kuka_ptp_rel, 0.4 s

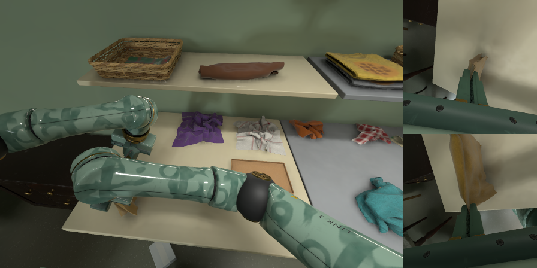R joints 59 -24 -80 85 74 -108 134, 289 267 980, 17 37 -91, 1 -93 -37, 3. L joints 80 46 -87 113 120 -136 -62, 424 269 977, 1 37 -93, 0 -93 -37, 3. Torso joints 371. Base. Head 6 46. Camera 135 8 1409, 69 7 -72, 10 -99 0

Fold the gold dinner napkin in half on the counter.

R: PTP_REL {A1 -1.01, A2 0.43, A3 -0.66, A4 -0.46, A5 -1.86, A6 2.21, A7 -1.32}
R: GRIP(4.9)
L: PTP_REL {A1 -1.17, A2 -0.19, A3 -0.07, A4 -0.56, A5 -1.53, A6 0.35, A7 -0.51}
L: GRIP(3.0)
